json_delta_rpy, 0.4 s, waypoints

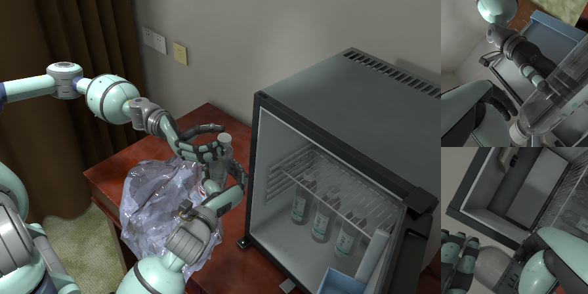R 527 -213 349, 52 85 8, 85 -51 -8, 45, tips 15 11 124, 20 71 125, 4 72 125, -13 72 121. L 517 -213 430, 71 -68 19, 68 73 9, 52, tips 15 -13 124, 21 -80 125, 4 -81 125, -12 -81 122. Camera 108 -699 971, 49 57 -66, 76 -65 0

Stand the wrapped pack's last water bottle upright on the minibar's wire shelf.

{"right": {"position": {"x": -6.1, "y": -38.4, "z": 15.9}, "rotation": {"roll": -2.4, "pitch": -0.6, "yaw": -5.6}, "grip": 0.31, "thumb": {"thumb_x": 2.4, "thumb_y": 32.5, "thumb_z": -6.9}, "index": {"index_x": -0.2, "index_y": -16.7, "index_z": -4.2}, "middle": {"middle_x": 0.5, "middle_y": -9.4, "middle_z": -2.8}, "ring": {"ring_x": 0.5, "ring_y": -3.8, "ring_z": -0.6}}, "left": {"position": {"x": -33.9, "y": 43.1, "z": 7.1}, "thumb": {"thumb_x": 0.1, "thumb_y": 0.1, "thumb_z": 0.0}, "index": {"index_x": 0.8, "index_y": -0.2, "index_z": 0.0}, "middle": {"middle_x": 0.0, "middle_y": 0.2, "middle_z": 0.0}, "ring": {"ring_x": 0.0, "ring_y": -0.2, "ring_z": 0.0}}}
